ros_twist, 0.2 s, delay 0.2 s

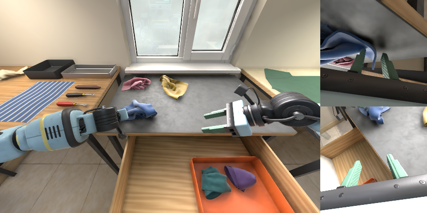R 491 -175 294, 30 70 -65, 92 -39 0, 60. L 617 216 193, 70 18 -69, -31 95 -7, 36. Base. Head 0 43. Camera 241 0 610, 73 0 -68, 0 -100 0

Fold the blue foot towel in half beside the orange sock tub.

right_twist: {linear: {x: 0.000, y: 0.000, z: 0.000}, angular: {x: 0.00, y: 0.00, z: 0.00}}
right_gripper: {position: 0.060}
left_twist: {linear: {x: 0.000, y: 0.000, z: 0.000}, angular: {x: 0.00, y: 0.00, z: 0.00}}
left_gripper: {position: 0.022}
cmd_vel: {linear: {x: 0.000, y: 0.000}, angular: {z: 0.00}}
head: {pan: 0.00, tilt: 0.00}
